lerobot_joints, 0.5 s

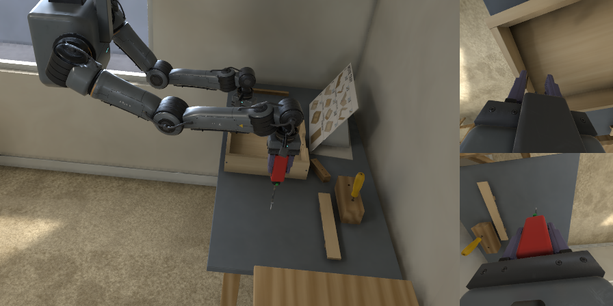R joints 65 10 12 43 -18 -109 -87, 696 -376 299, 0 3 -100, -100 -1 0, 46. L joints 36 -6 -12 65 13 -102 58, 617 144 124, 1 0 -100, 85 -52 1, 40. Torso joints 500. Base. Camera 448 -1474 1192, 6 79 -61, 100 -2 8
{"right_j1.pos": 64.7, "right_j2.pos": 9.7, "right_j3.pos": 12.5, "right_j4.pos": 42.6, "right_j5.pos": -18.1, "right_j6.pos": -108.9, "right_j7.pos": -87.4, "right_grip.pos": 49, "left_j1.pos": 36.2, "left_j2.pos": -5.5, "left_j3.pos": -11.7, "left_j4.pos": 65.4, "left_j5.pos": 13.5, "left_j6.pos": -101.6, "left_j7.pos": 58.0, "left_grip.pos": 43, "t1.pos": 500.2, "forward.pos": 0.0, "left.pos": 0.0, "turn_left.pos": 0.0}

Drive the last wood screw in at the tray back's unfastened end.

{"right_j1.pos": 65.3, "right_j2.pos": 9.8, "right_j3.pos": 12.1, "right_j4.pos": 41.8, "right_j5.pos": -17.9, "right_j6.pos": -108.6, "right_j7.pos": -87.4, "right_grip.pos": 39, "left_j1.pos": 36.4, "left_j2.pos": -5.6, "left_j3.pos": -11.6, "left_j4.pos": 65.1, "left_j5.pos": 13.5, "left_j6.pos": -101.4, "left_j7.pos": 57.9, "left_grip.pos": 43, "t1.pos": 500.3, "forward.pos": -60.1, "left.pos": 33.0, "turn_left.pos": -12.9}
